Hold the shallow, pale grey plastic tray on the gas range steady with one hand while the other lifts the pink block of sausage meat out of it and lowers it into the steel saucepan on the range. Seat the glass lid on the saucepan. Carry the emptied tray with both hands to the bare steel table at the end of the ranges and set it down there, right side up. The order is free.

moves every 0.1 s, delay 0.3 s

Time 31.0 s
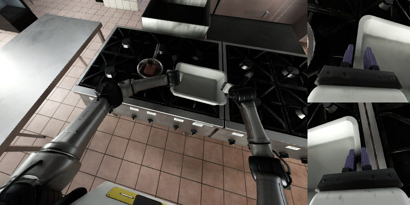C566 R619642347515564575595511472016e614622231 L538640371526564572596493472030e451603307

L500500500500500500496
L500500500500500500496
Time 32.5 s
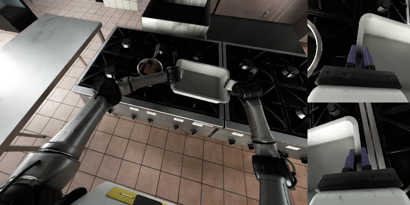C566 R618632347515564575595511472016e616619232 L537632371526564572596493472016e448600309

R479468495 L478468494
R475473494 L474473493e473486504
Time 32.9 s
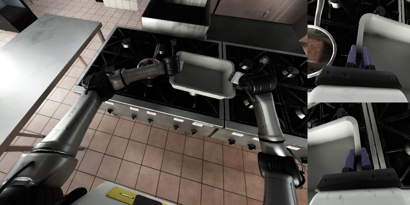C566 R612615346515564575595511472016e618614235 L531615369526564572596493472016e441592312

R472478494 L471478492e472490500
R474480494 L474480493
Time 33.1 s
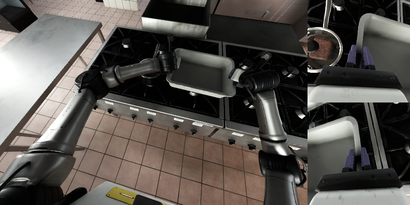C566 R608610345515564575596510472016e618613237 L527610368526564572596493472016e436590313

R478484495 L478484494
R484488496 L484488495500499501500
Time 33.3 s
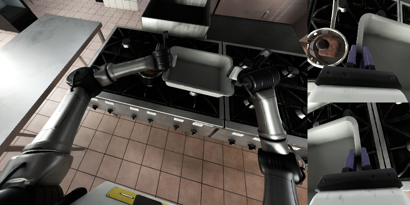C566 R601604343514564576596511473016e617612239 L520604366526564572596492472016e429588313

R490492498 L490491497
R496496500
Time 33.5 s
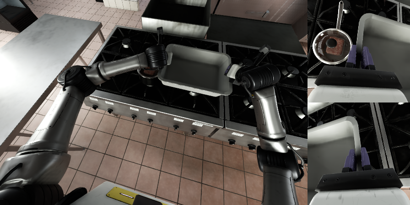C566 R596601342514564576596511473016e616611241 L515601364526564572596492473016e424585313

L499499500
hold
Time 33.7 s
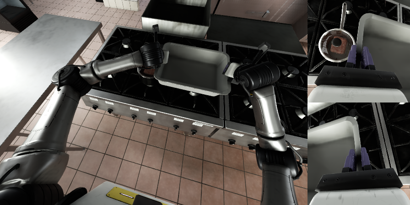C566 R591597340514564576596511473016e615611243 L510597363525564572596492473016e420584312

hold
B500501501
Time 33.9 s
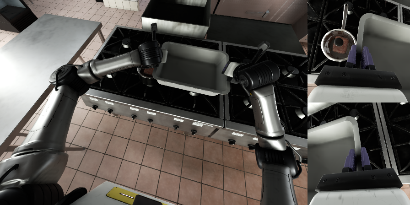C566 R590596340514564576596511474016e615610243 L509596362525564572596492473016e419584312

B500505505
B500511510
B500518516
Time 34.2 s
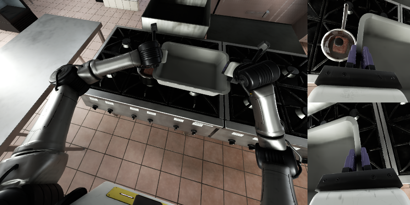C566 R590596340514564576596511474016e615610243 L509596362525564572596492473016e419584312

L498499501 B500524521
B500529526
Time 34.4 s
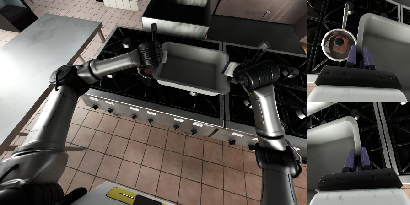C566 R590596341514564576596511474016e614610244 L508596363525564572596492474016e418584312

B501534531
B503540536
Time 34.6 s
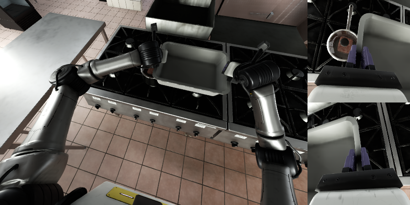C565 R585594339514564576596511473016e609608242 L504594362525564572596492473016e414582312

B504546540
R499499500 B505551543
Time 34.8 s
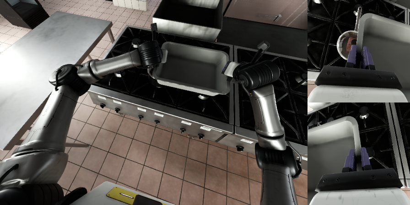C565 R587596342513564576596511475016e613610246 L505596363524564573596492475016e416584312

B508555547
B511558550
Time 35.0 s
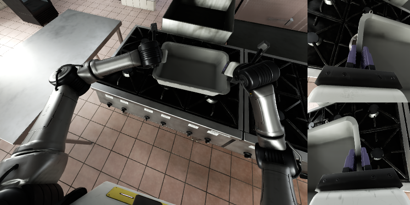C565 R588597338514564576596511474016e610611244 L507597360525564572596492474016e413585309

B513562553
B516565555
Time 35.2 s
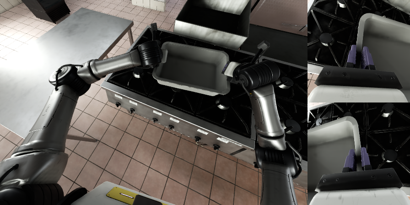C566 R584597344512564576596511476016e611611248 L502597365523564573597492476016e414585312

B520567558
B523568559
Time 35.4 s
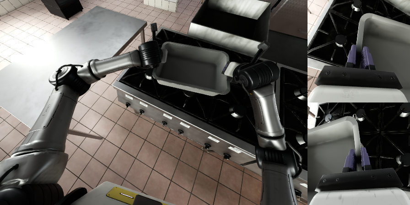C565 R585595343512564576596511476016e612609247 L503595364524564573597492476016e414583311

B527568559
B530567559
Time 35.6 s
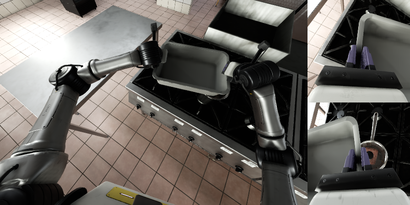C566 R584597345512564576596511476016e610611249 L502597365524564573597492475016e413584313

B533565559
B535563559
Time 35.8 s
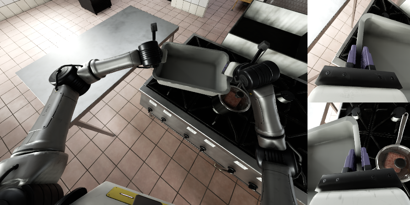C565 R586596345513564576596511475016e612610249 L504596366524564573596492475016e415584314

B537560558
B538556556
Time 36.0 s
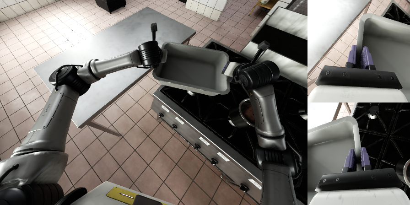C566 R590597338514564576596511473016e610611247 L509597361526564572596492473016e413585312

B539552554
B539547551
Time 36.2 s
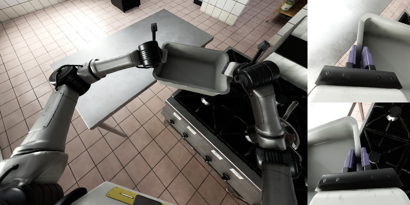C565 R588596340514564576596511474016e609610249 L506596362525564572596492473016e411584312

B538542548
B536538545
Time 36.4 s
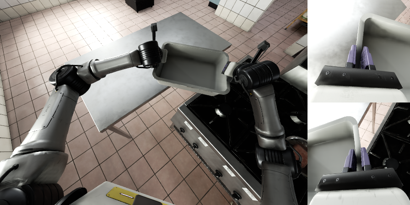C565 R591597339515564575595511472016e611611247 L509597362526564572596492472016e415585314

B534533541
B531528537
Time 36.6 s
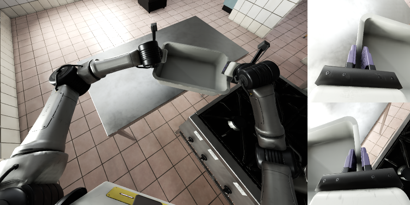C565 R583597344512564576596511475016e610611247 L501597365524564573597492475016e412584313

B527524532
B524519527
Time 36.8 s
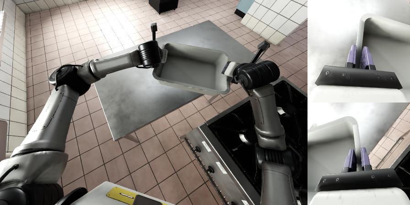C565 R581594343512564576596511475016e608608247 L499594364524564573597492475016e410582311

B520515522
B515512517
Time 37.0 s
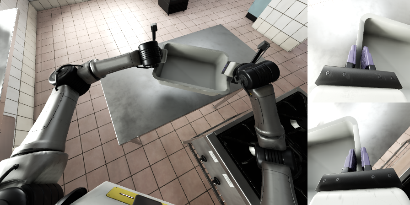C565 R586597343512564576596511475016e612612247 L504597364524564573597492475016e415585312

B511508512
B506504507
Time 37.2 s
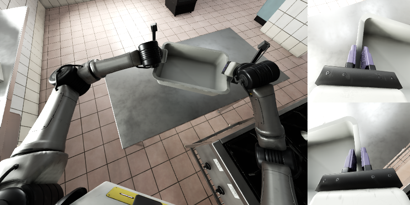C565 R594592343513564576596511474016e620606246 L513592365525564572596492474016e424580314

hold
hold
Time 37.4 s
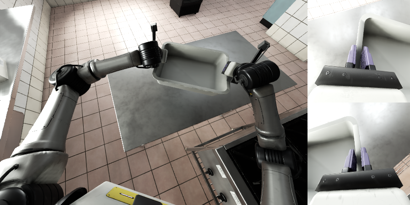C565 R584596342513564576596511474016e610611245 L503596364525564573596492474016e414584312

hold
hold
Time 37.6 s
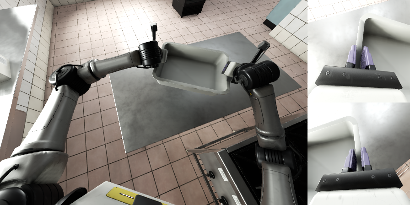C565 R589593342514564576596511473016e613607245 L508593365526564572596492473016e418580315

hold
hold
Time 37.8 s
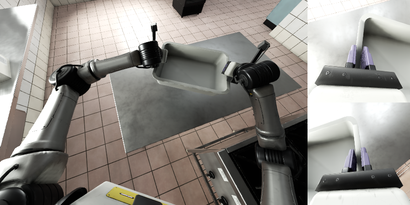C565 R589593342514564576596511473016e613607245 L508593365526564572596492472016e418580315

hold
R501505503 L501505503
